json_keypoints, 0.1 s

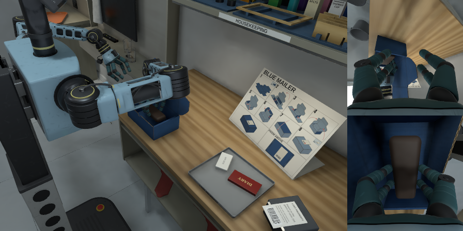R 446 4 928, -1 0 -100, -100 0 1, 50, tips 19 -32 131, 19 34 131, -19 34 131, -19 -32 131. L 425 244 1013, 34 -48 -81, 86 50 7, 55, tips 19 36 131, 19 -35 131, -19 -36 131, -19 36 131. Base. Camera -96 -807 1642, 51 61 -61, 79 -61 4
{"right": {"points": [446.7, 4.7, 1047.6, 480.5, 4.4, 927.3, 410.9, 4.1, 927.9], "thumb": [18.7, -32.1, 131.0], "index": [18.6, 33.7, 131.1], "middle": [-18.6, 33.7, 131.1], "ring": [-18.6, -32.2, 130.9]}, "left": {"points": [384.0, 301.7, 1109.3, 457.6, 262.7, 1015.2, 392.8, 224.8, 1010.3], "thumb": [18.8, 35.9, 131.2], "index": [18.6, -35.5, 130.7], "middle": [-18.6, -35.9, 130.9], "ring": [-18.6, 35.7, 131.0]}, "base": [0.0, 0.0, 0.000]}

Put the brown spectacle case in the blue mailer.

{"right": {"points": [445.4, 4.5, 1012.0, 472.2, 4.3, 891.9, 417.5, 4.1, 892.1], "thumb": [18.7, -22.0, 129.1], "index": [18.6, 16.1, 128.1], "middle": [-18.6, 16.3, 128.1], "ring": [-18.6, -16.2, 127.9]}, "left": {"points": [383.7, 301.7, 1109.4, 457.2, 262.6, 1015.2, 392.6, 224.9, 1010.3], "index": [18.6, -36.0, 131.3], "middle": [-18.6, -35.5, 131.3], "ring": [-18.6, 35.6, 131.0]}, "base": [-0.2, 0.0, 0.000]}
